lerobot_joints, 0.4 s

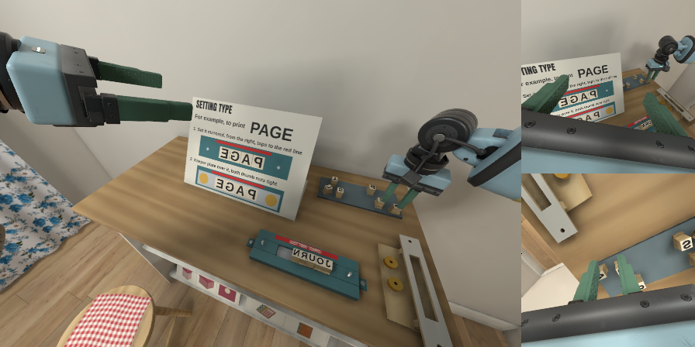R joints 116 58 -81 97 -92 97 -107, 528 -354 906, 0 -2 -100, 57 82 -1, 27. L joints 95 42 -18 132 -103 79 18, 468 141 1196, 63 -71 -31, -77 -63 -11, 110. Torso joints 363. Base. Camera 214 2 1272, 75 2 -66, 2 -100 0
{"right_j1.pos": 115.9, "right_j2.pos": 58.2, "right_j3.pos": -80.7, "right_j4.pos": 97.4, "right_j5.pos": -92.0, "right_j6.pos": 96.6, "right_j7.pos": -106.5, "right_grip.pos": 25, "left_j1.pos": 95.2, "left_j2.pos": 42.4, "left_j3.pos": -18.1, "left_j4.pos": 131.9, "left_j5.pos": -103.1, "left_j6.pos": 78.9, "left_j7.pos": 18.4, "left_grip.pos": 100, "t1.pos": 362.8, "forward.pos": 0.0, "left.pos": 0.0, "turn_left.pos": 0.0}

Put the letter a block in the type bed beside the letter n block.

{"right_j1.pos": 113.6, "right_j2.pos": 58.8, "right_j3.pos": -81.2, "right_j4.pos": 89.0, "right_j5.pos": -94.4, "right_j6.pos": 93.9, "right_j7.pos": -128.5, "right_grip.pos": 25, "left_j1.pos": 95.1, "left_j2.pos": 42.4, "left_j3.pos": -18.1, "left_j4.pos": 132.0, "left_j5.pos": -103.1, "left_j6.pos": 78.9, "left_j7.pos": 18.4, "left_grip.pos": 100, "t1.pos": 362.8, "forward.pos": 0.0, "left.pos": 0.2, "turn_left.pos": 0.0}
